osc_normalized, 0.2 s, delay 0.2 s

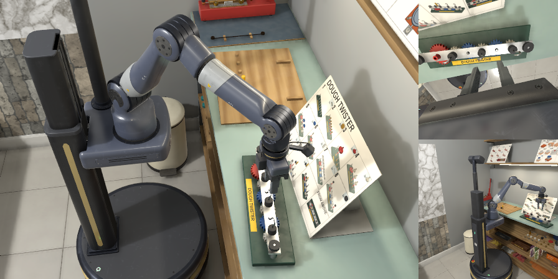R 439 -404 186, 0 -1 -100, 7 -100 1, 38. Base. Camera 192 -1176 1162, 7 70 -71, 99 -12 -2

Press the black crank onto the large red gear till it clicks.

[0.017, 0.291, -0.042, 0.006, -0.008, 0.158, 0.32, 0.000, 0.000, 0.000]
